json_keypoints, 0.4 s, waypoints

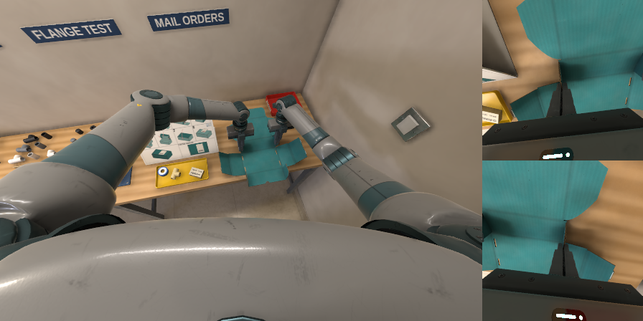R 639 -194 55, -10 -2 -99, 21 -98 0, 2. L 593 10 55, -10 -2 -99, 21 -98 0, 2. Base. Head 1 63. Camera 121 0 832, 45 1 -89, 2 -100 0
{"right": {"points": [650.6, -191.2, 174.8, 636.6, -183.5, 55.4, 641.2, -204.8, 55.5]}, "left": {"points": [605.2, 13.3, 173.9, 595.3, -0.1, 54.6, 590.6, 21.1, 54.6]}, "base": [0.0, 0.0, 0.000], "head": [0.019, 1.095]}

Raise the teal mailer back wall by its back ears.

{"right": {"points": [601.8, -202.7, 167.8, 621.0, -188.3, 49.8, 625.3, -207.8, 49.8]}, "left": {"points": [556.7, 3.7, 168.1, 579.6, -1.7, 50.0, 575.3, 18.2, 50.0]}}
